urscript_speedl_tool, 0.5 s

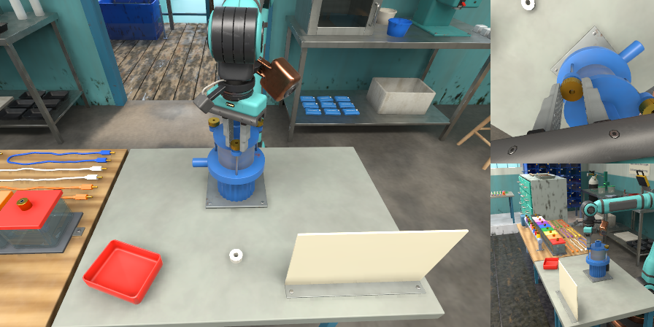R -11 362 476, 0 100 0, -88 0 48, 26. Camera 582, 1 66 75, 100 -2 0

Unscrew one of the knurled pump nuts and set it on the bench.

speedl(in_tool([0.001, 0.003, 0.000, 0.02, 0.01, 1.32]), a=5)
rq_move(172)
